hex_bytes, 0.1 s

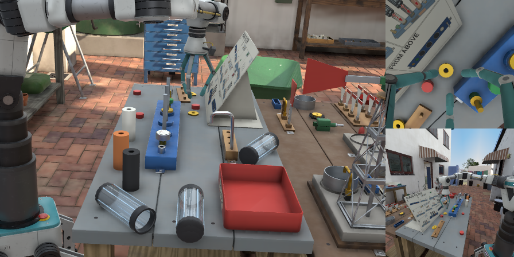R 29 492 1638, -1 100 0, -98 -1 -20, 50, tips 0 -31 199, 27 16 199, -27 16 199. Base. Camera 574, 2 36 93, 100 -6 0

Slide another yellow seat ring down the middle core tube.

7FD7FB878800800800B69800800800800800800800800800800800800
